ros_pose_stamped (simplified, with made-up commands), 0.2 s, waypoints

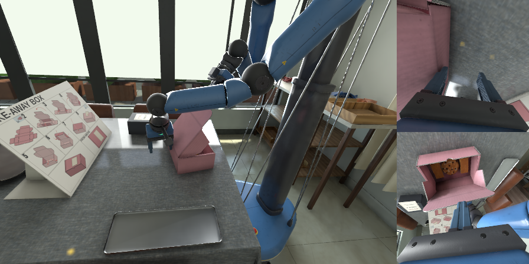R 382 -6 261, 57 20 -80, -15 98 14, 0. L 570 6 63, -3 -31 -95, 100 4 -5, 69. Base. Camera 626 643 489, -28 -83 -48, -96 28 7
right_pose: {position: {x: 0.3824, y: -0.0061, z: 0.2614}, orientation: {x: -0.050, y: 0.946, z: 0.090, w: 0.307}}
right_gripper: {position: 0.0000}
left_pose: {position: {x: 0.5700, y: 0.0065, z: 0.0629}, orientation: {x: 0.682, y: 0.714, z: -0.126, w: 0.096}}
left_gripper: {position: 0.0689}
base: {forward: 0.0000, left: 0.0000, turn_left: 0.000}

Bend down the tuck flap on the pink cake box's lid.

right_pose: {position: {x: 0.3581, y: -0.0071, z: 0.2212}, orientation: {x: -0.048, y: 0.946, z: 0.088, w: 0.307}}
left_pose: {position: {x: 0.5676, y: 0.0077, z: 0.0625}, orientation: {x: 0.682, y: 0.714, z: -0.126, w: 0.096}}
left_gripper: {position: 0.0690}
base: {forward: -0.0002, left: -0.0001, turn_left: 0.000}
